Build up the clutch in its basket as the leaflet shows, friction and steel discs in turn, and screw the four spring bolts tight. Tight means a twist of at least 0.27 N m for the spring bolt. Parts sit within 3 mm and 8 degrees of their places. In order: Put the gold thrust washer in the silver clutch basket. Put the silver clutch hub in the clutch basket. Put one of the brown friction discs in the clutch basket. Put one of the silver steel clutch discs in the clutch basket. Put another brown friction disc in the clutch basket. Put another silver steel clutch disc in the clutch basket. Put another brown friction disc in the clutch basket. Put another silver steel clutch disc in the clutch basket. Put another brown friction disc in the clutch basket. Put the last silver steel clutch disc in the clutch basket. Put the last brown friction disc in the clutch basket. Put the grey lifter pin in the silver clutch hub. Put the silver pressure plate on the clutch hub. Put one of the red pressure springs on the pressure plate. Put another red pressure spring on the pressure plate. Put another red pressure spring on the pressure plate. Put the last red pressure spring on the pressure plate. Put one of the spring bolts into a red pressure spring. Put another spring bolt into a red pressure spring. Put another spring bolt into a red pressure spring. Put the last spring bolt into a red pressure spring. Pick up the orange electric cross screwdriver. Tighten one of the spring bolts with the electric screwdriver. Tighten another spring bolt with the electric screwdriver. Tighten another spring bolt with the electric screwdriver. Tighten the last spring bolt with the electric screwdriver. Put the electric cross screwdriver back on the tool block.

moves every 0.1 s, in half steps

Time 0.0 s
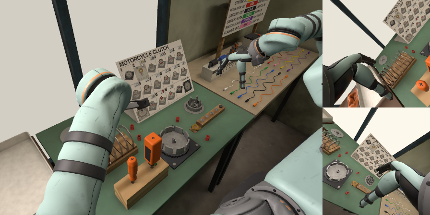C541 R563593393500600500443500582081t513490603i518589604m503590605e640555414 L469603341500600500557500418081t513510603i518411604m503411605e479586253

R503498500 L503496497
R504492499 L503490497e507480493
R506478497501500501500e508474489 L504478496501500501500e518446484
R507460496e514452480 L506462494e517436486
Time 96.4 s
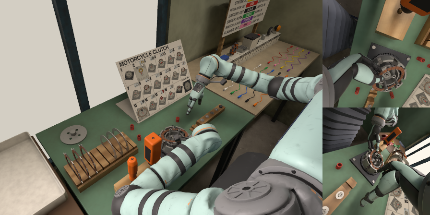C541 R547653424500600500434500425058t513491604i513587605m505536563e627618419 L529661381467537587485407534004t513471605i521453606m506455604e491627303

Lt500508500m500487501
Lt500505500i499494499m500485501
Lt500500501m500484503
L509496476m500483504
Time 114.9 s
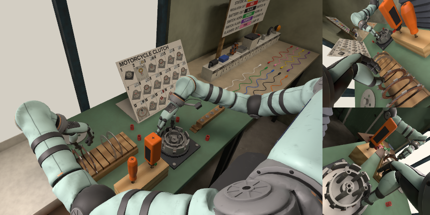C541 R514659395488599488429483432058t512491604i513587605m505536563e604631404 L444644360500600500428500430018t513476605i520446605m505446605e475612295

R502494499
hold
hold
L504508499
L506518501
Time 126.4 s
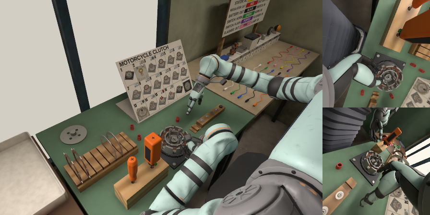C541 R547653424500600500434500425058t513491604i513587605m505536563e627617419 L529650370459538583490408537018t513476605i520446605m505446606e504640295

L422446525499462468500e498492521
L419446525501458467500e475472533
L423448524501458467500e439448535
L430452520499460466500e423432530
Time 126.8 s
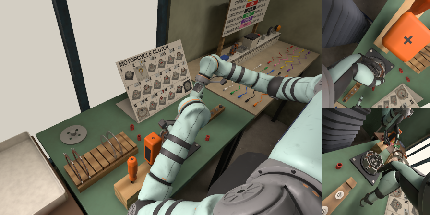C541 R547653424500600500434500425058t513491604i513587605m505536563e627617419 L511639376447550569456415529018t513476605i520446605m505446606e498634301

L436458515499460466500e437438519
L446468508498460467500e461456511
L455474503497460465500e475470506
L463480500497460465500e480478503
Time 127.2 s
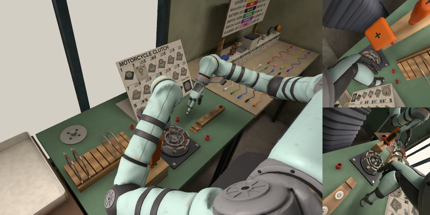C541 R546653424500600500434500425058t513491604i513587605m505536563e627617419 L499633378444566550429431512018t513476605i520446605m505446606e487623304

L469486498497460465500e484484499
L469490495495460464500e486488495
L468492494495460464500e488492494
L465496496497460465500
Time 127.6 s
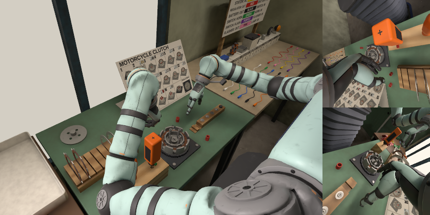C541 R546653424500600500434500425058t513491604i513587605m505536563e627617419 L492631377453583531412454489018t513476605i520446605m505446606e483620303

L460502500495460466500
L454510502492460466500
L448518504492460466500
L442526506493460468500
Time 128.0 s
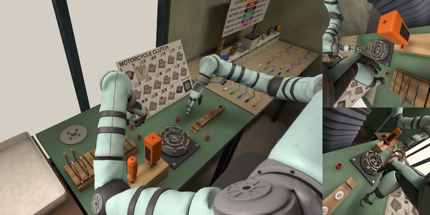C541 R546653424500600500434500425058t513491604i513587605m505536563e627618419 L482634377470594513410477462018t513476605i520446605m505446606e482619301

L436532508493460468500e509504508
L434536509493460468500
L437536509492462469500
L455526506495472479500
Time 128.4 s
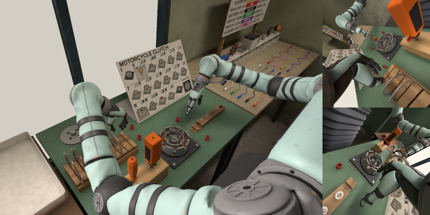C541 R546653424500600500434500425058t513491604i513587605m505536563e627618419 L468643379494600502422496437018t513476605i520446605m505446606e482618304

L476514501497484490500
L490504500499492496500
L494500499
L499498498
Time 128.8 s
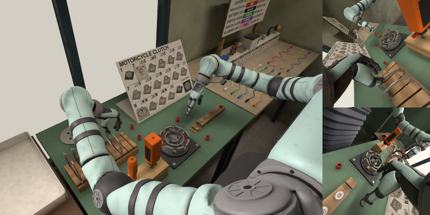C541 R546653424500600500434500425058t513491604i513587605m505536563e627618419 L465645380500600500428500431018t513476605i520446605m505446606e482617305

hold
L500498497500500500500
L500496497
L502498499
L502508499
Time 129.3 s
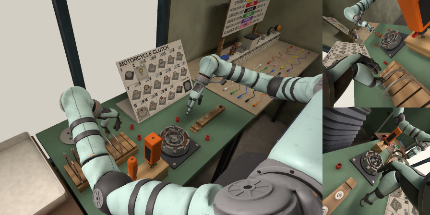C541 R546653424500600500434500425058t513491604i513587605m505536563e627618419 L464645380500600500428500431018t513476605i520446605m505446606e482616305

L503518498
L503522498
L502522499
L502516499
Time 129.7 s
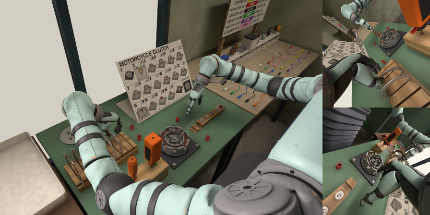C541 R546653424500600500434500425058t513491604i513587605m505536563e627618419 L465650380500600500427500431018t513476605i520446605m505446606e484618306

L502510499
hold
hold
hold
Lt500495500i500505500m500506500
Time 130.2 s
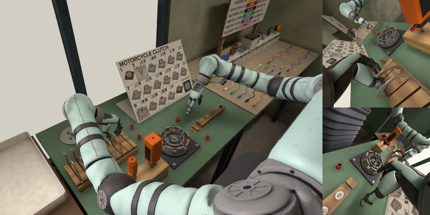C541 R546653424500600500434500425058t513491604i513587605m505536563e627618419 L465652380500600500428500431018t513476605i520446605m505446606e484619306

hold
Lt500495500i500505500m500506500
Lt500495500i500505500m500506500
Lt500495500i500505500m500506500
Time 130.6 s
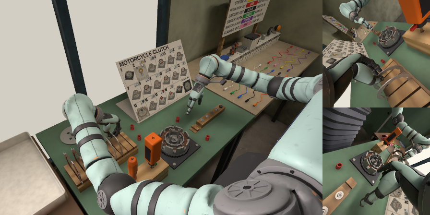C541 R546653424500600500434500425058t513491604i513587605m505536563e627618419 L465652380500600500428500431005t513470605i520452606m505454606e484619306

Lt500495500i500505500m500506500
Lt500495500i500505500m500504499
Lt500496498i499502499
Lt501490496i498504498m500505497
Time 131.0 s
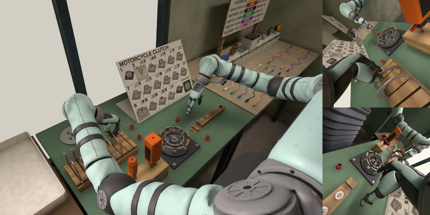C541 R546653424500600500434500425058t513491604i513587605m505536563e627618419 L465652380500600500428500431000t513468605i520456606m505457606e484619306

Lt502485493i498506496m499507495
L500492497t502484493m499508495
L502480496i499506497
L503464498
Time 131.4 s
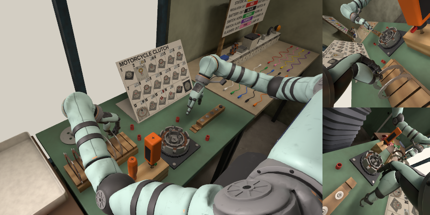C541 R546653424500600500434500425058t513491604i513587605m505536563e627618419 L465650380500600500427500431000t513466604i520456604m505457605e484618305

L502454499m500509496
L500458497
hold
hold
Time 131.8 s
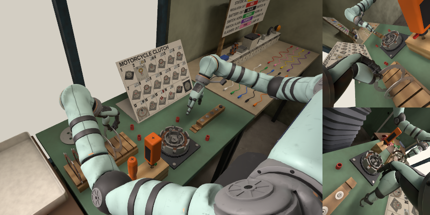C541 R546653424500600500434500425058t513491604i513587605m505536563e627618419 L465644380500600500428500431000t513466604i520456605m506457606e482616305

L502496499
hold
L505492496502504503500
L512484496504510509500
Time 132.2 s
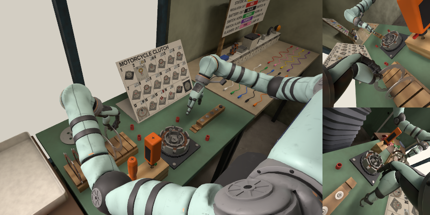C541 R546653424500600500434500425058t513491604i513587605m505536563e627618419 L465643380498600501426499433000t513466604i520456605m506457606e482616305

L519478496506520518500
L529476496509530528500
L535476497511534534500e510514497
L538478494511536534500e512516499
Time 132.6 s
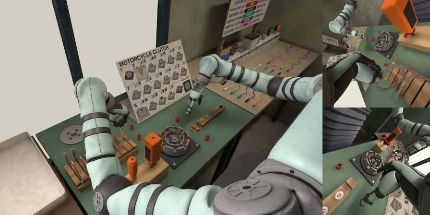C541 R546653424500600500434500425058t513491604i513587605m505536563e627617419 L471638380477597511414485451000t513466604i520456605m506457606e482618304

L542482493511538534500
L548484494511538534500
L555488494511538534500t500485494i498506498m498509494
L561494495512536533500
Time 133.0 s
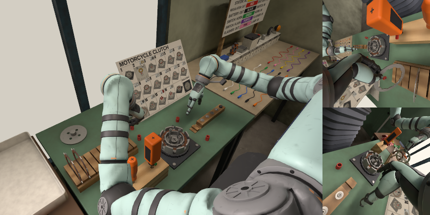C541 R546653424500600500434500425058t513491604i513587605m505536563e627618419 L482635380457585529411463474000t513466604i520456605m507458605e485622302

L565498494512536533500
L567498493511538534500e528528497
L568500492511538534500
L567500493511536534500
